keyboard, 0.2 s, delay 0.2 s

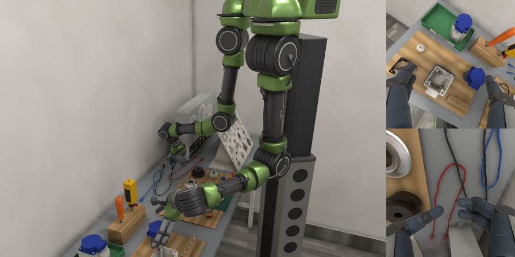R -99 854 1530, -6 98 20, -96 -11 26, 22, tips 0 -20 130, 12 19 131, -12 19 131. L -133 710 838, -53 84 13, -7 -19 98, 126, tips 0 75 145, 12 -74 147, -12 -74 147. Base. Camera 921, -1 38 93, 100 2 0

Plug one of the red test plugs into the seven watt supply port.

R> f4 s1 q1
